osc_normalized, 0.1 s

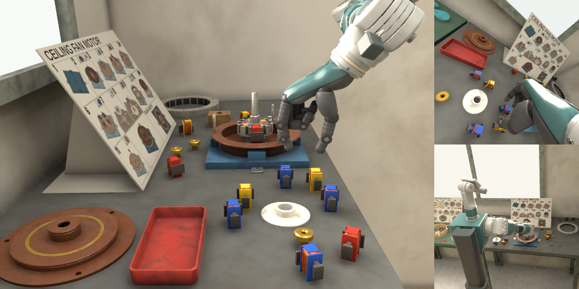R 483 -4 103, 2 0 -100, 95 -32 2, 21, tips 15 22 124, 15 72 126, 6 44 74, -10 40 66, -22 39 60. Base. Camera 599 619 332, 4 -94 -34, -100 -3 -4

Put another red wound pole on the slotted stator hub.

[-0.035, 0.158, -0.041, 0.001, 0.005, -0.032, 0.57, 0.000, 0.000, 0.000, 0.000, 0.000, 0.000, 0.000, 0.000, 0.000, 0.000, 0.000, 0.000, 0.000, 0.000, 0.000, 0.000, 0.000, 0.000]
